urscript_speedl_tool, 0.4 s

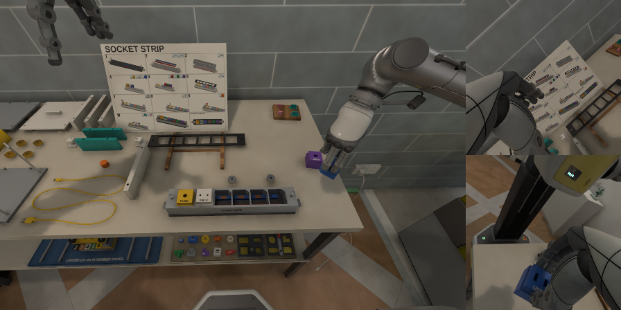R 265 397 326, 0 100 1, -67 1 -74, 34, tips 14 23 134, 26 73 136, 7 74 135, -11 45 62. L -264 129 377, 0 100 0, -14 0 -99, 104, tips 9 10 133, 25 -112 135, 7 -113 135, -11 -113 131. Base. Camera 1363, 0 75 66, 100 0 0

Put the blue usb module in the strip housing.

speedl(in_tool([0.000, 0.001, -0.041, 0.00, 0.00, 0.00]), a=5) # right
rq_move(208) # right
set_thumb([0.000, 0.000, 0.000]) # right
set_index([0.000, 0.000, 0.000]) # right
set_middle([0.000, 0.000, 0.000]) # right
set_ring([0.000, 0.004, -0.002]) # right
speedl(in_tool([0.000, 0.000, 0.000, 0.00, 0.00, 0.00]), a=5) # left
rq_move(0) # left
set_thumb([0.000, 0.000, 0.000]) # left
set_index([0.000, 0.000, 0.000]) # left
set_middle([0.000, 0.000, 0.000]) # left
set_ring([0.000, 0.000, 0.000]) # left
set_base([0.000, 0.000, 0.000])
